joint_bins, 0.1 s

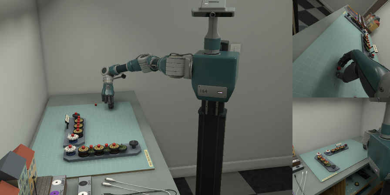R joints 99 138 -115 40 131 -94 -128, -155 -652 25, 1 0 -100, 90 43 0, 22, tips 15 29 124, 24 66 126, 6 65 126, -10 40 66, -21 39 60. Torso joints 682. Base. Camera 1489 213 702, -89 -34 -32, -35 94 -1

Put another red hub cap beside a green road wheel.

129 127 128 126 128 127 127 58 128 128 128 128 128 128 128 128 128 128 128 128 128 128 128 128 128 128 128
